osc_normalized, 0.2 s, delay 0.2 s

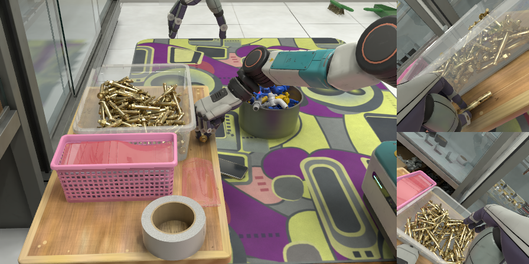R 608 -138 257, 0 0 -100, 100 0 0, 93, tips 15 -10 122, 21 103 119, 4 105 123, -13 105 119, -28 101 98. L 587 -87 15, 11 2 -99, -98 -13 -11, 0, tips 16 -44 120, 15 -65 122, 7 -35 76, -8 -28 64, -17 -31 57. Camera 650 750 585, -4 -83 -56, -100 5 1

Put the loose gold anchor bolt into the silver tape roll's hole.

[0.000, 0.000, 0.000, 0.000, 0.000, 0.000, -1.00, 0.000, 0.000, 0.000, 0.000, 0.000, 0.000, 0.000, 0.000, 0.000, 0.000, 0.000, 0.000, 0.000, 0.000, 0.000, -0.071, 0.054, 0.125, 0.006, -0.024, 0.000, 1.00, 0.000, 0.000, 0.000, 0.000, 0.000, 0.000, 0.001, 0.002, -0.006, 0.000, 0.000, 0.000, 0.000, 0.000, 0.000]
